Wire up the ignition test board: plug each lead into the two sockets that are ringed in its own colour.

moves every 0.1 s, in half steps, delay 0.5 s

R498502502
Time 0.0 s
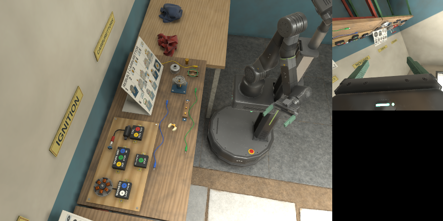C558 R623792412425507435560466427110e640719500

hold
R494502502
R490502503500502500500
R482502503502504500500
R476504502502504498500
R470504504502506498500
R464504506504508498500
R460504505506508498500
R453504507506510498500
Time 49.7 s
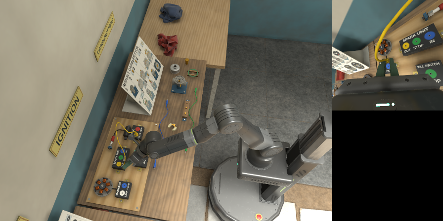C558 R432827367432569473523554581011e552743378

R483530517533486492500
R487530511529486492500
R491528507524488494500
R498520504518492495500
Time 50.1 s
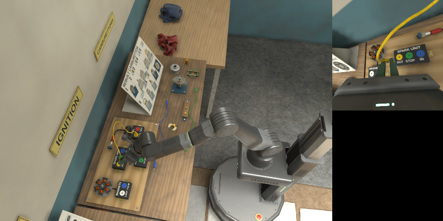C558 R425830374435575488513527596011e547748376

R500514500512494497500
hold
hold
R500502498
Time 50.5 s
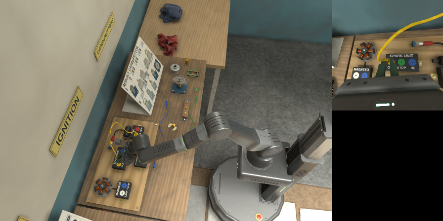C558 R422835377440580497504507600011e542754375

hold
hold
R502508498
R502516496
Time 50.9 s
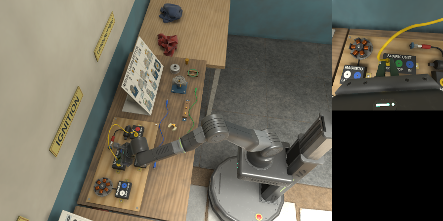C558 R422837377441581500500500600011e541755374

R502522496
R502524496
R502520498
R500518498
R500514498
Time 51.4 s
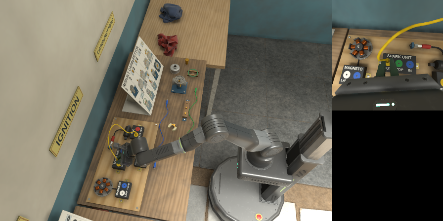C558 R422839377441581500500500600011e540756374

R502512498
hold
hold
hold
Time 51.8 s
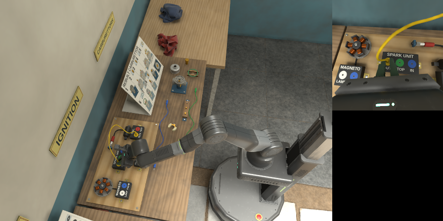C558 R422843377441581500500500600011e539757374

R502510496
R502516496
R502522496
R502528496
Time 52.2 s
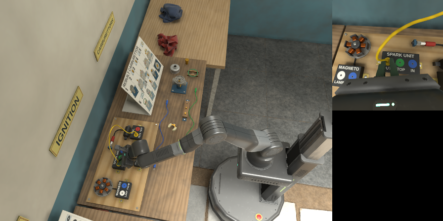C558 R422844377441580500500500600011e539758374

R502532498
R502534498
hold
R504524498500500494500
hold
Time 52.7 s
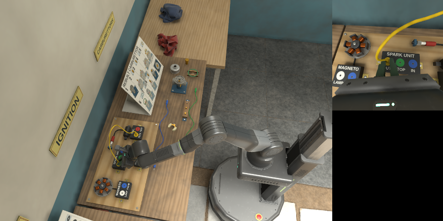C558 R422845377440580500501500600011e538758374

hold
R504512496
R504502496
R504500496
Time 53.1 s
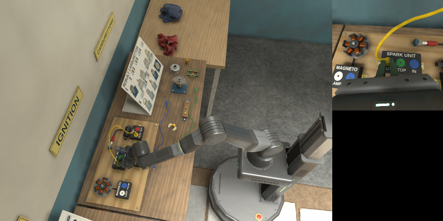C558 R422846377439580500500500600011e538759374

hold
hold
R506500498500500500517
hold
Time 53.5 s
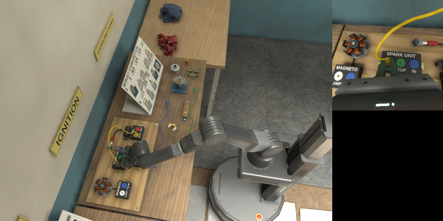C558 R422846377440580500500500600011e538759374

R504500496500500498500
R504498496
hold
hold
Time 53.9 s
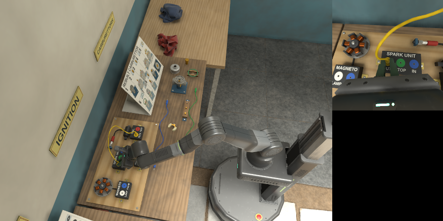C558 R422846377441580500500500600011e538759374

hold
R506496498
R510486499
R518474497496502502500
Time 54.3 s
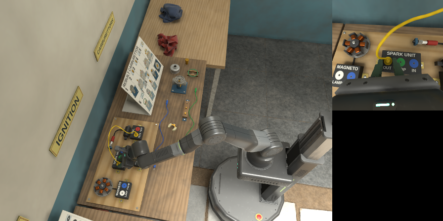C558 R422846377441581500500500600028e538758374

R522468497490506505500
R526464498482510507500
R526464500476514506500
R526468500472516506500
R524476500467516508500
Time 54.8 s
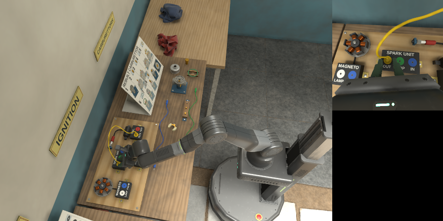C558 R425842377441580499501503600028e541755374

R526482502466516506500
R528484504464514504500
R530486502464514500500
R530488502464514498500
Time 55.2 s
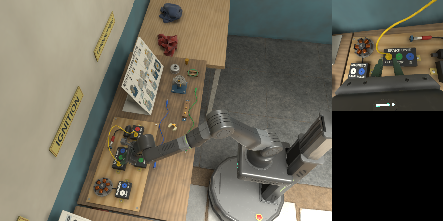C558 R429835378437577492510519598028e548747377

R532492504464512496500
R532494504464512494500
R532496504462512491500
R532498504463510489500
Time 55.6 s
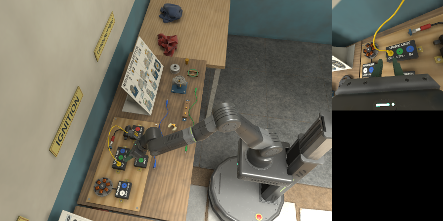C558 R435831379433571479520544587028e553742382

R532498504465508488500
R532500504465508486500
R532504504465510484500
R532506506465510482500
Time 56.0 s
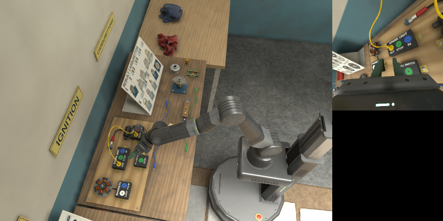C558 R442830381433566467529565570028e557738387

R532506506467508480500
R530508504469506480500
R530510502469506478500
R530510504470506474500
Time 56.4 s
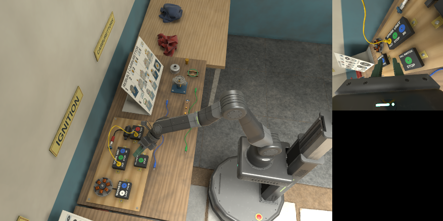C558 R449829382436562454541577548028e559736393

R530510504472506472500
R530512504474506472500
R528516502476506472500
R526516502476506470500
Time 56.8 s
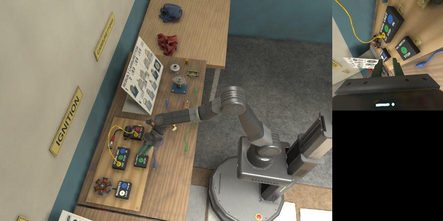C558 R455830384443559443555579526028e559736397

R526518500478506468500
R526520498478506466500
R524522498480506467500
R522522497482506467500
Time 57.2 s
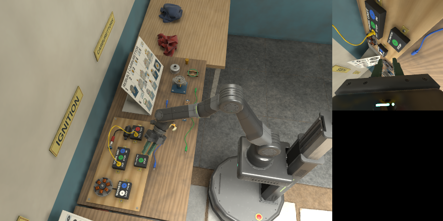C558 R461833385452557434572569508028e558738401

R518524495484504465500
R516526493486504465500
R513528491488506463500
R511528489490506463500
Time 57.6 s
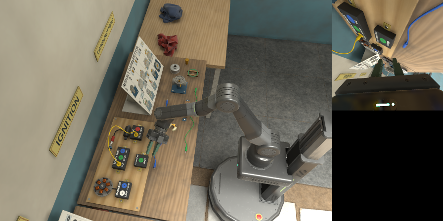C558 R466837385462556426586550494028e555740404

R507526488492506467500
R505522488494504472500
R503516490497502480500
R501512492499502488500
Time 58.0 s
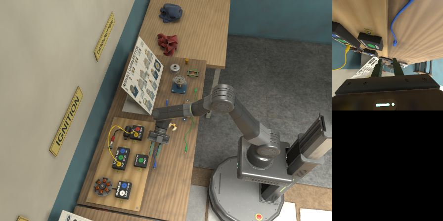C558 R470842385475556421596524486028e550745405

R500504496498502494500
R500502498
hold
hold
